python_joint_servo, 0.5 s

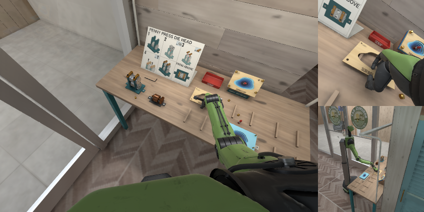R joints 19 19 57 -44 38, 569 -374 8, 4 7 -100, 79 -61 -1, 9, tips 18 29 107, 19 64 108, 7 43 65, -10 41 57. Torso joints 901. Base. Head -8 58. Camera 118 -10 782, 53 -7 -85, -14 -99 0
arm.servo_j([0.339, 0.324, 0.987, -0.771, 0.667])
arm.gripper.move(0.009)
arm.move_thumb(0.018, 0.029, 0.107)
arm.move_index(0.019, 0.064, 0.108)
arm.move_middle(0.007, 0.043, 0.065)
arm.move_ring(-0.010, 0.041, 0.057)
torso.move(0.901)
base.move(0.000, 0.000, 0.000)
head.move(-0.141, 1.011)

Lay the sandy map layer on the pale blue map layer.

arm.servo_j([0.313, 0.337, 1.111, -0.874, 0.679])
arm.gripper.move(0.000)
arm.move_thumb(0.018, 0.037, 0.104)
arm.move_index(0.020, 0.055, 0.104)
arm.move_middle(0.007, 0.044, 0.063)
arm.move_ring(-0.010, 0.043, 0.055)
